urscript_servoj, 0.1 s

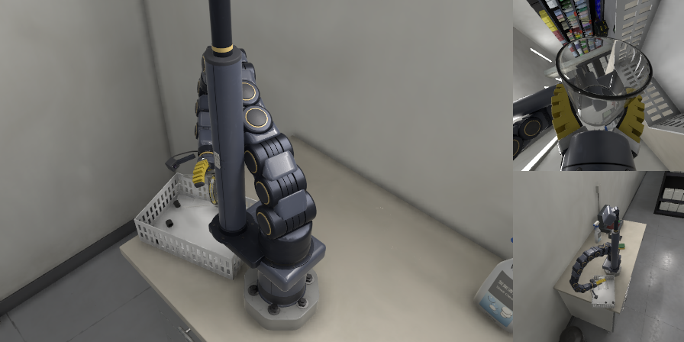R joints -77 22 9 20 9 35 126, 10 238 152, -61 -76 -23, 45 -9 -89, 67. Camera -391 -325 843, 51 53 -68, 71 -70 0
servoj([-1.3493, 0.3874, 0.1488, 0.3558, 0.1510, 0.6168, 2.1916])
rq_move(60)

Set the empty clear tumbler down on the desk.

servoj([-1.3462, 0.3808, 0.1607, 0.3572, 0.1223, 0.6222, 2.0404])
rq_move(89)
